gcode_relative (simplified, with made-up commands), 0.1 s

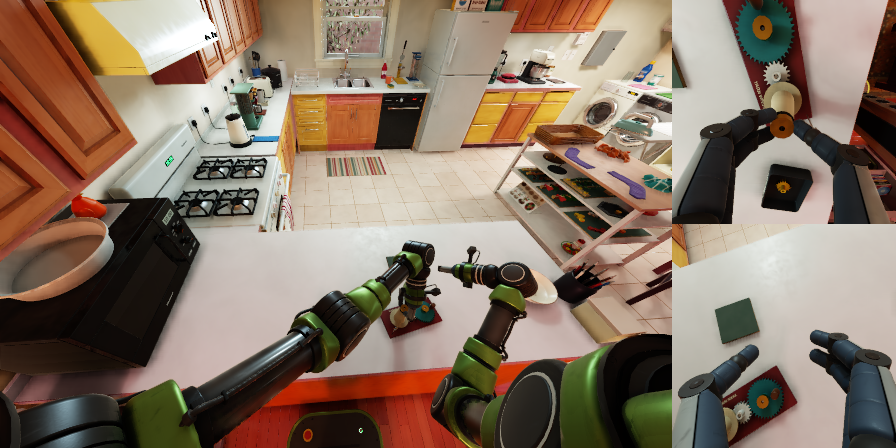R 545 -451 1103, 57 -12 -82, -24 -97 -2, 56, tips 0 -37 145, 12 37 147, -12 36 147. L 445 -262 1039, 0 0 -100, -99 10 0, 16, tips 0 17 145, 12 -16 146, -12 -16 146. Base. Camera 130 6 1808, 69 -5 -72, -6 -100 1

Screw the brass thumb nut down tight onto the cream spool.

T1 G91 G1 X0.0 Y0.0 Z0.0 A0.0 B0.0 C0.0 S56.2
T2 G91 G1 X0.0 Y0.0 Z0.0 A0.0 B0.0 C2.5 S16.2
T2 M100 (thumb) 0.0 3.1 1.0
T2 M100 (index) 0.0 -3.0 1.0
T2 M100 (middle) 0.0 -3.0 0.9
